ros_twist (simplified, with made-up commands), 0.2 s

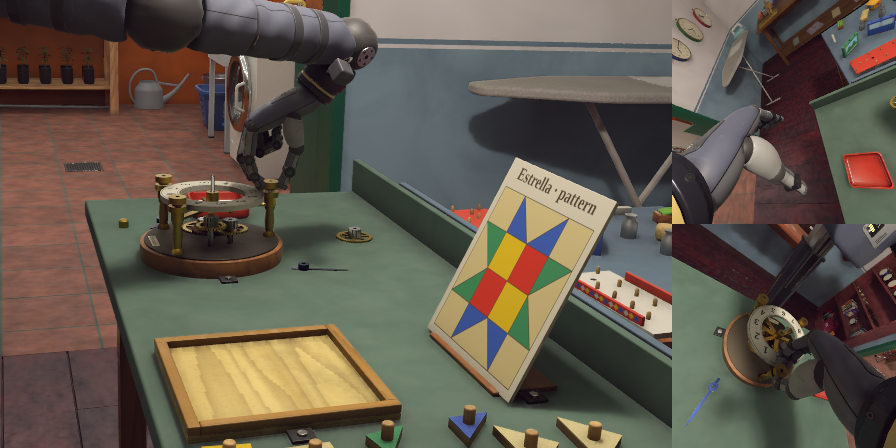R 543 -331 909, 1 1 -100, -85 52 0, 15, tips 15 32 124, 24 62 125, 5 61 125, -10 43 56, -22 42 51. L 632 -26 1108, 0 0 -100, -100 0 0, 96, tips 15 12 123, 21 -106 124, 4 -106 125, -13 -107 122, -28 -104 102. Base. Camera -137 -1465 1230, 55 79 -28, 83 -56 5

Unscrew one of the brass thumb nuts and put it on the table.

right_twist: {linear: {x: -0.001, y: -0.001, z: 0.000}, angular: {x: 0.01, y: -0.01, z: 1.83}}
right_gripper: {position: 0.001}
right_thumb: {thumb_x: 0.000, thumb_y: 0.000, thumb_z: 0.000}
right_index: {index_x: 0.000, index_y: 0.000, index_z: 0.000}
right_middle: {middle_x: 0.000, middle_y: 0.000, middle_z: 0.000}
right_ring: {ring_x: 0.000, ring_y: 0.000, ring_z: 0.000}
right_little: {little_x: 0.000, little_y: 0.000, little_z: 0.000}
left_twist: {linear: {x: 0.000, y: 0.000, z: 0.000}, angular: {x: 0.00, y: 0.00, z: 0.00}}
left_gripper: {position: 0.096}
left_thumb: {thumb_x: 0.000, thumb_y: 0.000, thumb_z: 0.000}
left_index: {index_x: 0.000, index_y: 0.000, index_z: 0.000}
left_middle: {middle_x: 0.000, middle_y: 0.000, middle_z: 0.000}
left_ring: {ring_x: 0.000, ring_y: 0.000, ring_z: 0.000}
left_little: {little_x: 0.000, little_y: 0.000, little_z: 0.000}
cmd_vel: {linear: {x: 0.000, y: 0.000}, angular: {z: 0.00}}
